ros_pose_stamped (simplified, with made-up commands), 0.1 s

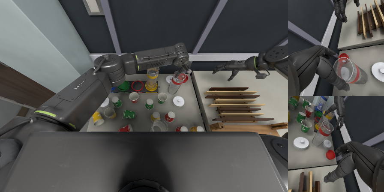R 476 -459 197, 1 0 -100, 62 78 1, 75, tips 12 -4 105, 18 83 105, 3 83 105, -10 84 102, -23 83 89. L 514 -238 180, 0 1 -100, -61 79 1, 81, tips 12 12 102, 18 -90 104, 3 -92 104, -10 -92 101, -23 -89 85. Base. Head 0 63. Camera 117 -5 647, 45 0 -89, 0 -100 0
right_pose: {position: {x: 0.4756, y: -0.4593, z: 0.1973}, orientation: {x: 0.329, y: 0.944, z: 0.003, w: 0.002}}
right_gripper: {position: 0.0748}
right_thumb: {thumb_x: 0.0123, thumb_y: -0.0045, thumb_z: 0.1046}
right_index: {index_x: 0.0176, index_y: 0.0828, index_z: 0.1053}
right_middle: {middle_x: 0.0035, middle_y: 0.0830, middle_z: 0.1053}
right_ring: {ring_x: -0.0105, ring_y: 0.0840, ring_z: 0.1023}
right_little: {little_x: -0.0231, little_y: 0.0827, little_z: 0.0885}
left_pose: {position: {x: 0.5141, y: -0.2383, z: 0.1802}, orientation: {x: 0.323, y: -0.946, z: -0.004, w: 0.000}}
left_gripper: {position: 0.0806}
left_thumb: {thumb_x: 0.0125, thumb_y: 0.0124, thumb_z: 0.1021}
left_index: {index_x: 0.0177, index_y: -0.0898, index_z: 0.1040}
left_middle: {middle_x: 0.0034, middle_y: -0.0918, middle_z: 0.1042}
left_ring: {ring_x: -0.0103, ring_y: -0.0920, ring_z: 0.1009}
left_little: {little_x: -0.0231, little_y: -0.0895, little_z: 0.0847}
base: {forward: 0.0000, left: 0.0000, turn_left: 0.000}
head: {pan: -0.001, tilt: 1.100}

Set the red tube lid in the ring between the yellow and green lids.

right_pose: {position: {x: 0.4746, y: -0.4648, z: 0.1949}, orientation: {x: 0.331, y: 0.943, z: -0.001, w: -0.001}}
right_gripper: {position: 0.0747}
right_thumb: {thumb_x: 0.0124, thumb_y: -0.0045, thumb_z: 0.1041}
right_index: {index_x: 0.0178, index_y: 0.0832, index_z: 0.1051}
right_middle: {middle_x: 0.0032, middle_y: 0.0829, middle_z: 0.1053}
right_ring: {ring_x: -0.0106, ring_y: 0.0833, ring_z: 0.1023}
right_little: {little_x: -0.0239, little_y: 0.0834, little_z: 0.0887}
left_pose: {position: {x: 0.5146, y: -0.2376, z: 0.1798}, orientation: {x: 0.324, y: -0.946, z: -0.001, w: 0.001}}
left_thumb: {thumb_x: 0.0126, thumb_y: 0.0124, thumb_z: 0.1024}
left_index: {index_x: 0.0178, index_y: -0.0912, index_z: 0.1033}
left_middle: {middle_x: 0.0034, middle_y: -0.0919, middle_z: 0.1042}
left_ring: {ring_x: -0.0102, ring_y: -0.0919, ring_z: 0.1008}
left_little: {little_x: -0.0233, little_y: -0.0904, little_z: 0.0840}
base: {forward: 0.0001, left: 0.0000, turn_left: 0.000}
head: {pan: -0.001, tilt: 1.098}
